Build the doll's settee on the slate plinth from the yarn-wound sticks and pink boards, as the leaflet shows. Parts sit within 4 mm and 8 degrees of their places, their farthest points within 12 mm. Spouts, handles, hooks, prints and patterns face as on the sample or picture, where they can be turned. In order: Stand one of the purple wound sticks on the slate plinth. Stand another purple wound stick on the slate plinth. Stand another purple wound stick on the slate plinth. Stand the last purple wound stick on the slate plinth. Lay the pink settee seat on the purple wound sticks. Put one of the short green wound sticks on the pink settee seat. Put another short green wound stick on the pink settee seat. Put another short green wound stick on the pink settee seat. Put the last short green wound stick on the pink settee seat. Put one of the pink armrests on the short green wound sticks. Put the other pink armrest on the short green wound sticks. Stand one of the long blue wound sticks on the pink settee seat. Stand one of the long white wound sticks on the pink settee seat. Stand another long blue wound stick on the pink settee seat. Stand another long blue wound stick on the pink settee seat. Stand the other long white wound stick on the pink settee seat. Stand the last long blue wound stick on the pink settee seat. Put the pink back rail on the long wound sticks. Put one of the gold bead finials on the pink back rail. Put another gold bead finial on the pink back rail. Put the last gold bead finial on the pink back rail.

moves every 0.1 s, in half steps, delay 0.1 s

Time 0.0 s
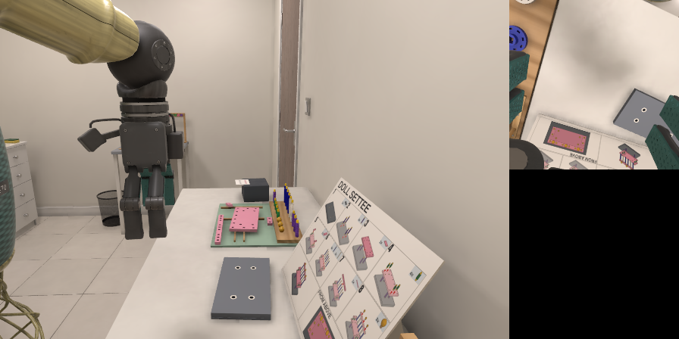C514 R463547366499600501486499599112e396455271

hold
R499496501
R499486501e500488500
R500474500e500474500
R501464501e501462501
R500456503e500458500
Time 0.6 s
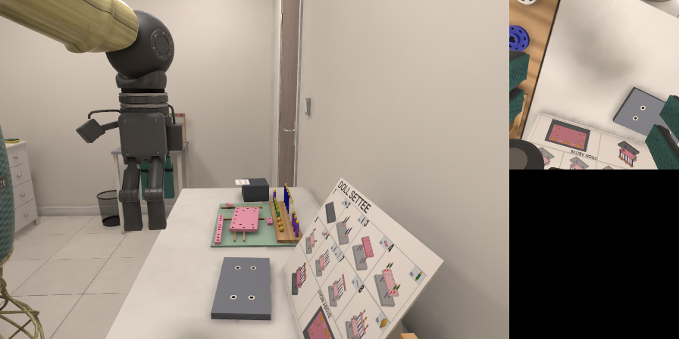C514 R463543366499600501486499599112e396452271

R499446501e497454500
R499448501e497454500
R499456501e499456501
R500460500e500458500
R500458500e500458500
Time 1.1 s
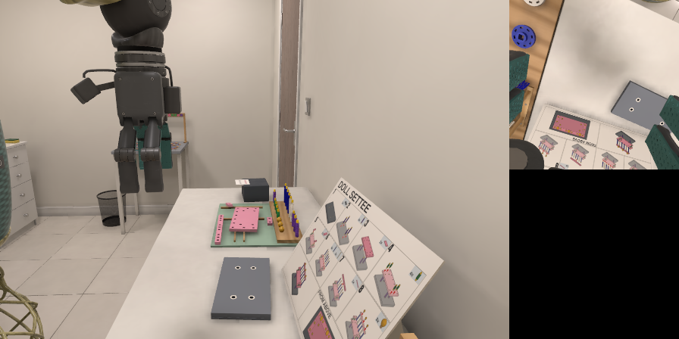C514 R463530366500600501486499599112e396440271

R500456500e500458500
R499456501e500458500
R500456503e500458500
R500462503e501460501
R500462500e501460501
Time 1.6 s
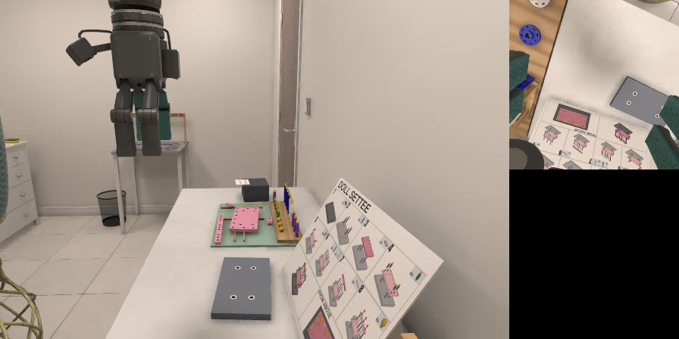C514 R463519366500600501486499599112e396429271

R500458500e500458500
R499456501e500458500
R499460501e500460500
R499462501e500460500
R501462501e501460501
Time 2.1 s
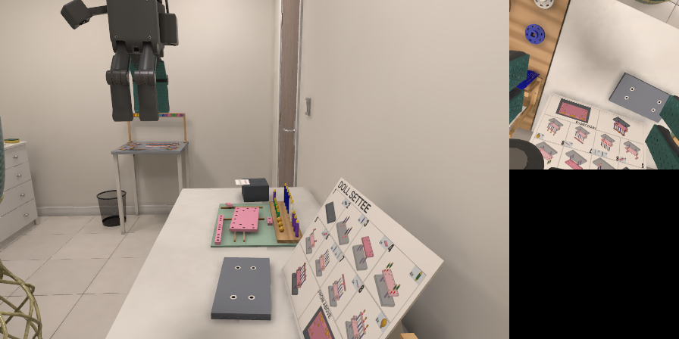C514 R463508366500600501486499599112e396418271

R500466500e503462500
R499476501e506470500
Re503484500
hold
hold
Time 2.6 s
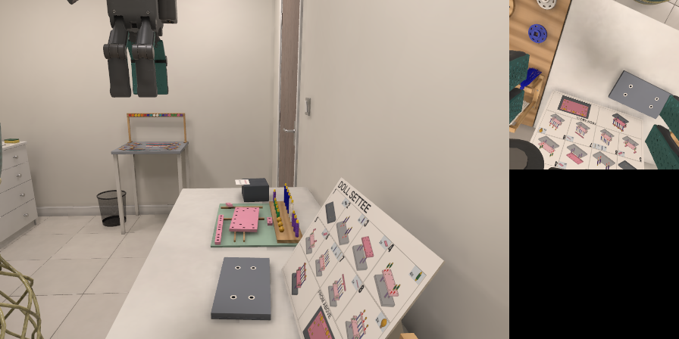C514 R463502366499600501486499599112e397410271

hold
hold
hold
B500500504
B500500511
B500500520
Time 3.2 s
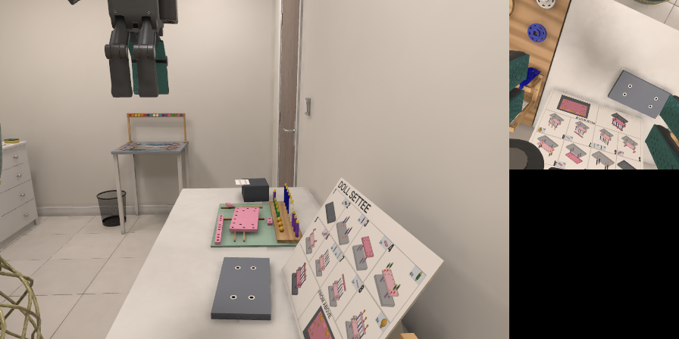C514 R463502367500600501485499599112e397410271

R502498504 B500500530
B500500539
B500500547
R500500503 B500500554
R500500503 B500500561
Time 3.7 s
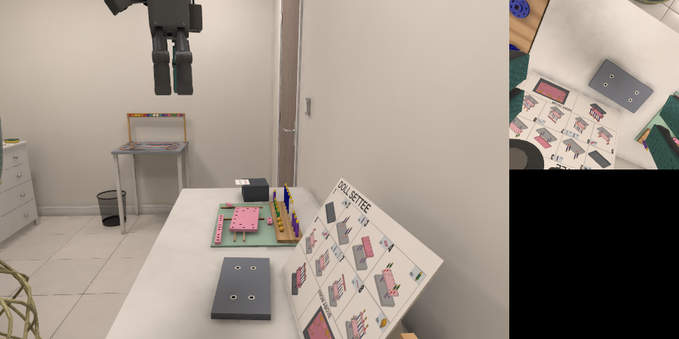C514 R468502388499600501472499596112e414410283

B500500567
R499498504 B500500572
R499498504 B500500577
B500500580
B500500581
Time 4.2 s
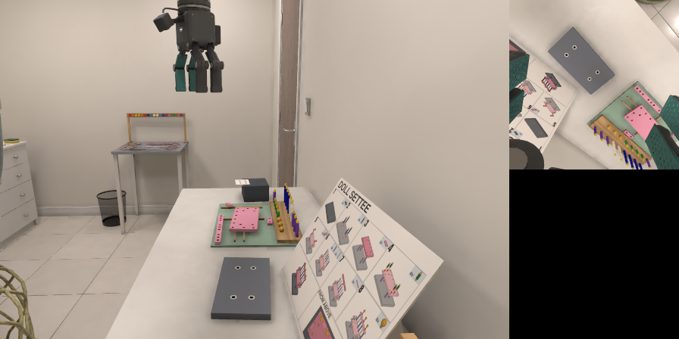C514 R470502431499600501447499585112e444409313

B500500582
B500500582
B500500581
B500500579
B500500575
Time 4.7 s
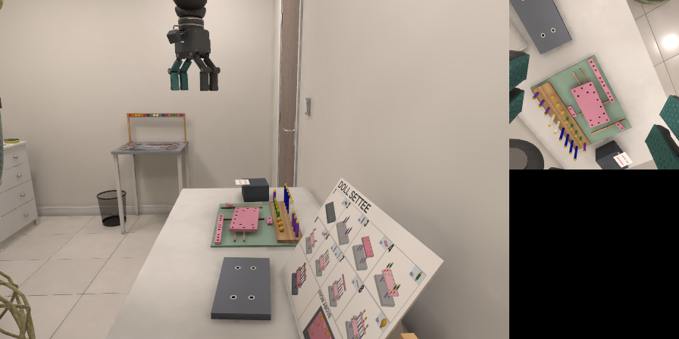C514 R458502478499600500424499565112e469409358

B500500570
B500500565
B500500559
B500500552
B500500544
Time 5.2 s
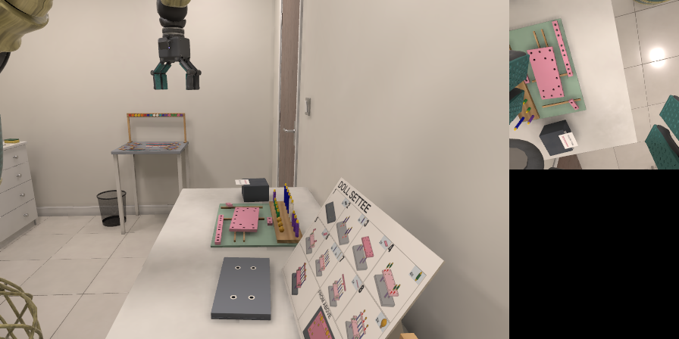C514 R438502512499600500411499545112e478409400

R500500497 B500500535
B500500527
R500498497 B500500518
R500498497
B505500501
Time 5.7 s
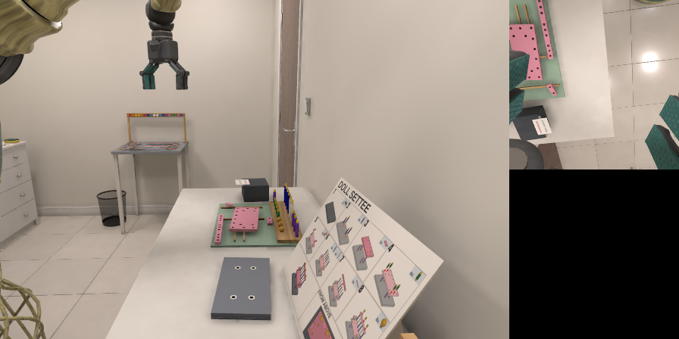C514 R427502524499600500406499535112e479409420

B515500500
B526500500
B537500499
B547500499
B555500500
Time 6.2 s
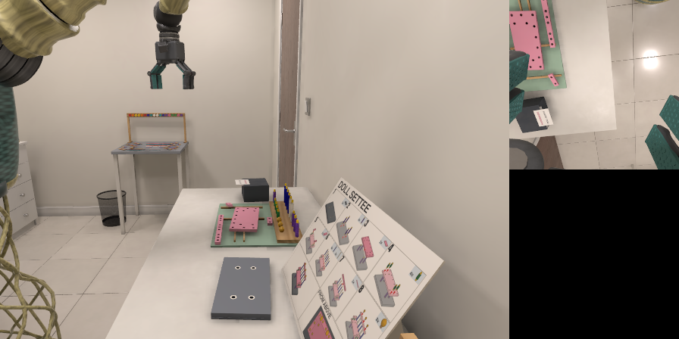C514 R432502536499600500406499535112e482410430

B560500500
B562500500
B562500500
B559500500
R499498499 B553500500
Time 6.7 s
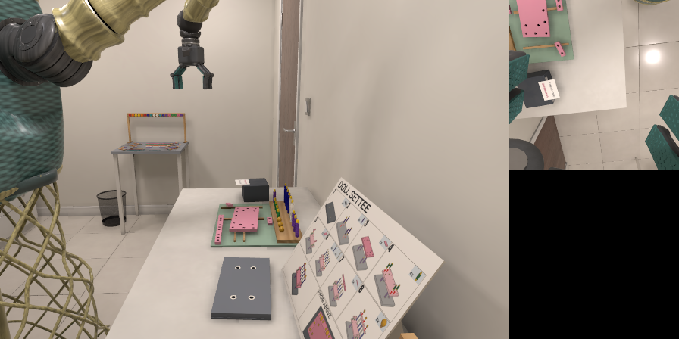C514 R443502567499600500406499535112e493410460

B546500500
B536500500
B525500500
B513500500
B503500497
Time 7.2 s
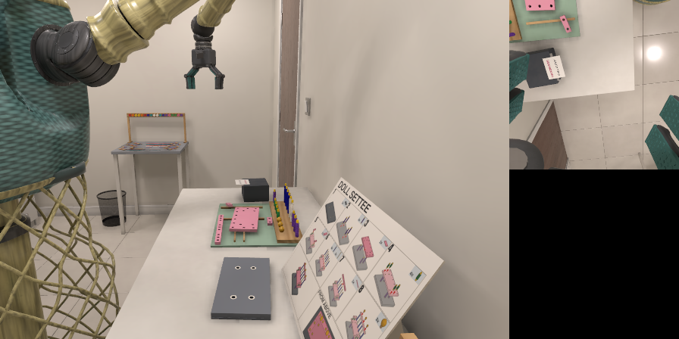C514 R451502585499600500406499535112e501410480

B499500490
B499500479
R501500499 B500500468
B500500459
B500500451
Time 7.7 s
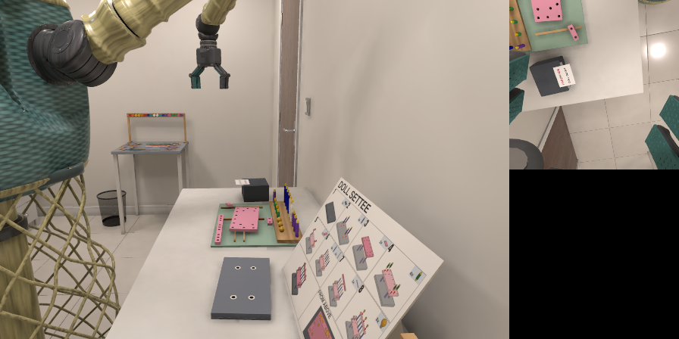C514 R458502576499600500409499542112e501410471

R498498496 B500500443
B500500436
B499500430
B499500425
B500500421
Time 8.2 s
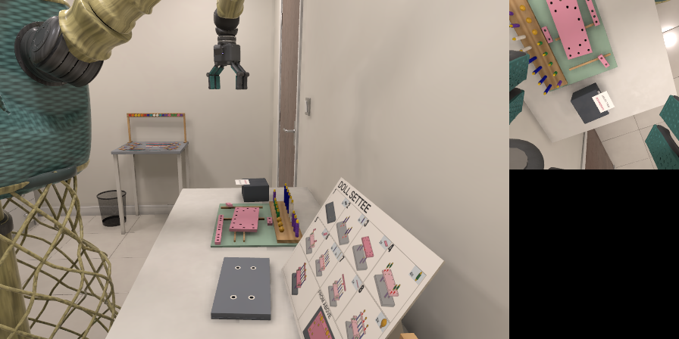C514 R478502545499600500421499562112e496410435

R499498499 B500500419
B500500419
B500500420
B500500421
B500500424
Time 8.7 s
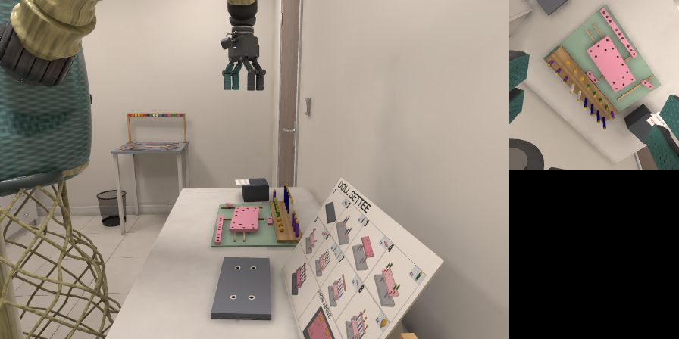C514 R492502499499600501443499582112e477410388

B500500428
B500500434
B500500440
B500500448
B500500456
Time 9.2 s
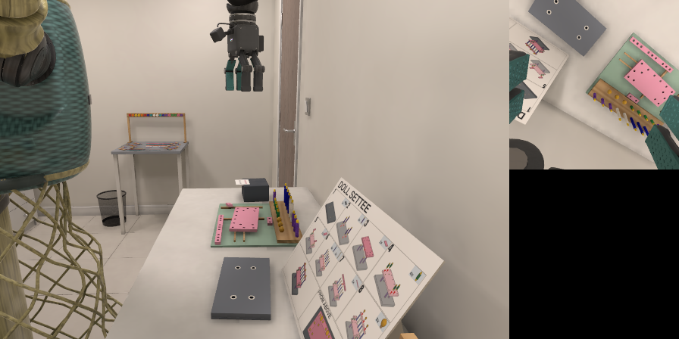C514 R492502459499600501465499594112e449410354

R499500504 B500500465
B500500475
B500500486
R500500506
hold
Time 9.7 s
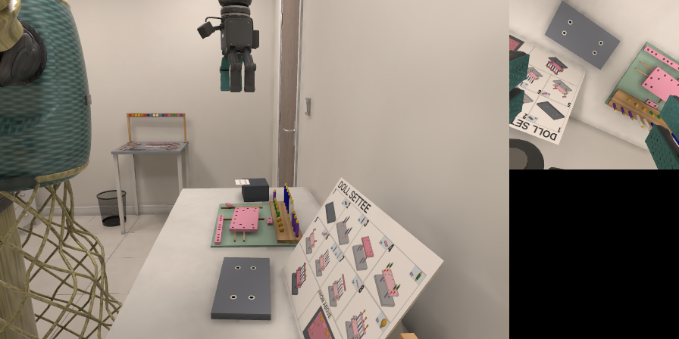C514 R490502443499600501475499597112e434410342

hold
hold
R500498500
hold
hold
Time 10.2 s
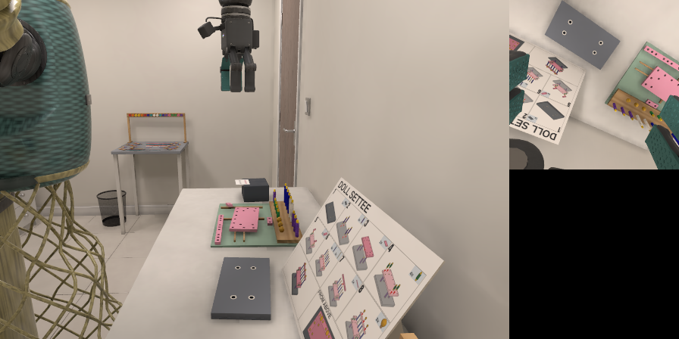C514 R490502444499600501475499597112e435410342

hold
hold
R506512508500496500460
R512526516500490500460
R524546530500484500460
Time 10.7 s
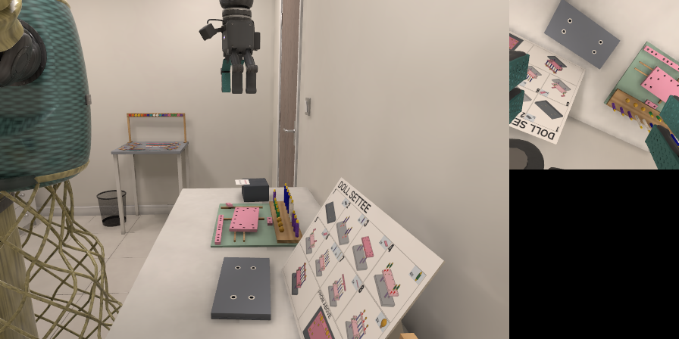C514 R491504445499600501472499596112e436410343

R533562538500480500500e557512541
R539574543500476500460e568520550
R541580545501472499460e569522555
R541582547501470499460e569526557
R541582547501472499465e568530559
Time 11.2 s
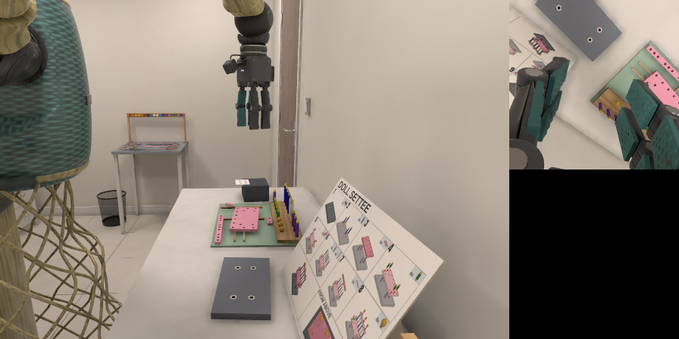C514 R500522456499600500452499588050e451413356

R541584547501472499500e567536560
R542582549501472499500e564540560
R541582547501472499500e561544561
R541582547501472499500e558546558
R541580547501472499500e557550559
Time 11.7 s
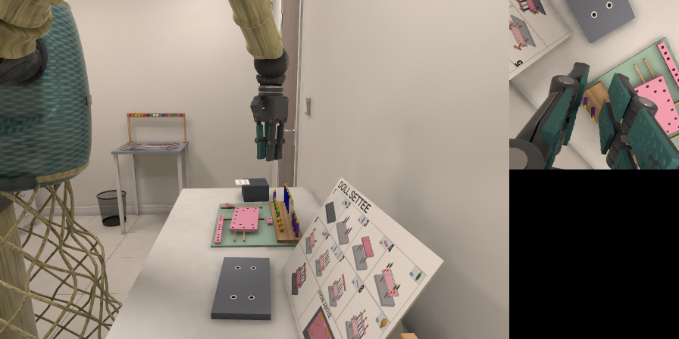C514 R511544469499600500431499573022e468422373

R542582549500472497500e554554562
R542582549500470497500e550556561
R542582546501470499500e546560560
R542582546501472499500e541560559
R542582546501472499500e538564559
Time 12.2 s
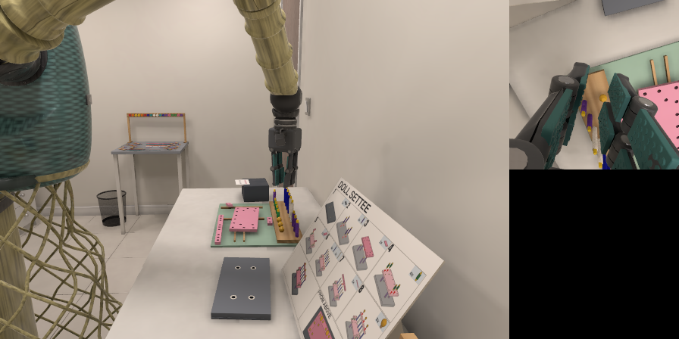C514 R522566482499600500415499552022e482437390

R542582549501472499500e536568559
R541580547501472499500e531568555
R538578542501474499500e527568551
R531570534500478497500e521560546
R519554520500484497500
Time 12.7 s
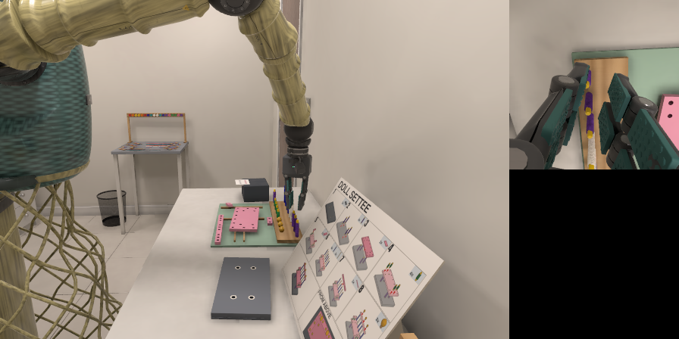C514 R532588494498600500404498529022e491455406

R510534509501490499500
R503516503
hold
hold
hold
R500512503
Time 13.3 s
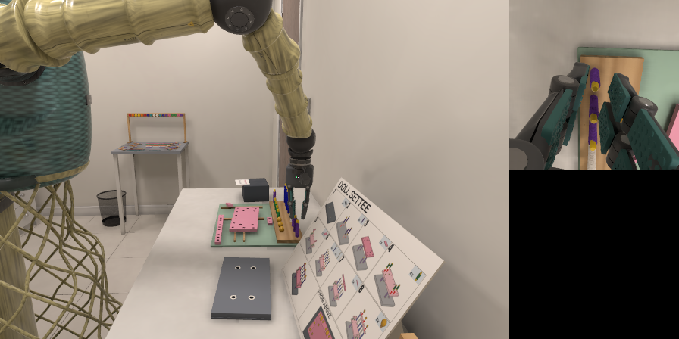C514 R534595496499600501403499523022e493462410

R500528503
R499544501500498500500
R499550501e505534510
R499544501e505532510
R500532500e503522508
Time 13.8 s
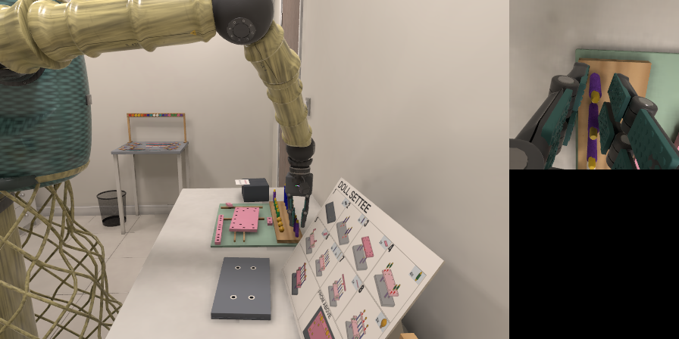C514 R534603496499600501403499522022e494467413

R497522500e502512507
R497516500e502512504
Re500504500
R500502500
hold
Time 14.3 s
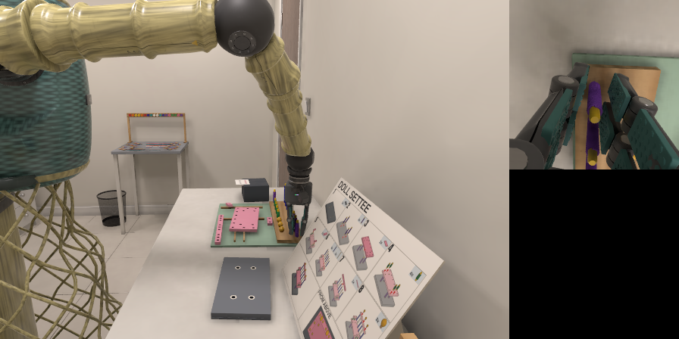C514 R534609496499600501403499522022e495471414

R500500500500500500478
hold
hold
hold
hold
